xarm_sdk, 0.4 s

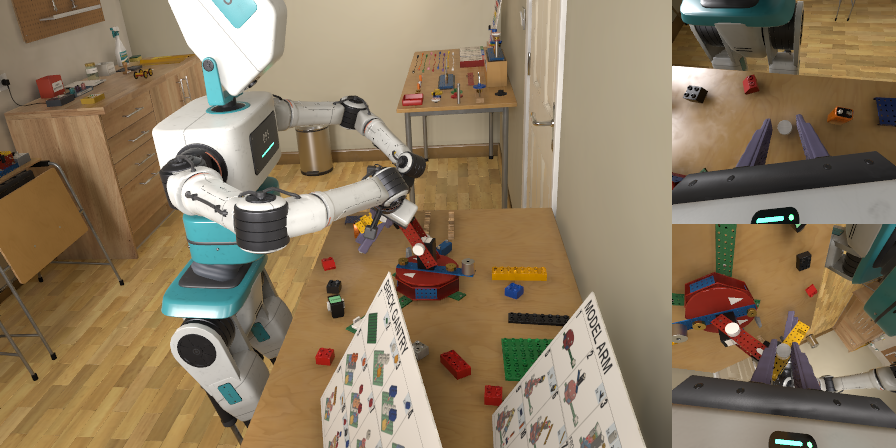R 406 -21 999, -17 77 -62, -84 21 49, 26. L 315 188 824, -55 -15 -82, -27 96 0, 45. Base. Camera 588 -1322 1607, -20 88 -42, 98 17 -10
right.set_servo_cartesian([406.4, -21.1, 998.6, 141.3, 37.8, -130.1])
right.set_gripper_position(171)
left.set_servo_cartesian([314.8, 188.2, 823.8, 179.9, -34.9, -164.5])
left.set_gripper_position(299)
base.move(0.0, 0.0, 0.0)

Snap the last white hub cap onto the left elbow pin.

right.set_servo_cartesian([406.7, -21.0, 998.5, 141.2, 37.8, -130.2])
right.set_gripper_position(136)
left.set_servo_cartesian([313.9, 188.5, 818.9, 180.0, -35.3, -164.6])
left.set_gripper_position(259)
base.move(0.0, 0.1, 0.0)
